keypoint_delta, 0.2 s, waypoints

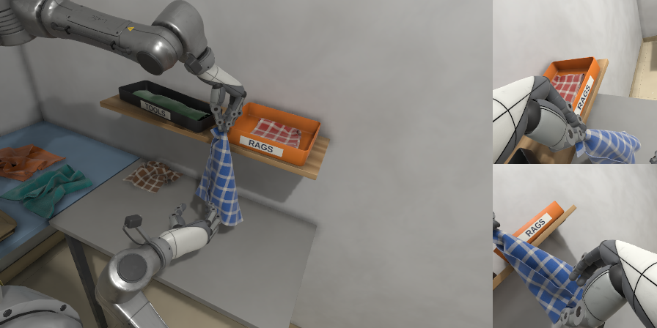R -62 494 500, -8 21 98, 100 0 8, 44, tips 14 21 134, 25 81 135, 7 81 135, -12 81 131. L -12 310 601, -1 100 -3, -90 -2 -43, 0, tips 17 -43 134, 24 -51 135, 7 -54 135, -12 -52 131. Base. Camera 752, 7 57 82, 99 -13 0

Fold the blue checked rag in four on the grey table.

R508508507490492499498492502t500500500 L500500500496500498504500502t502479491i497511495m499507497r500500500
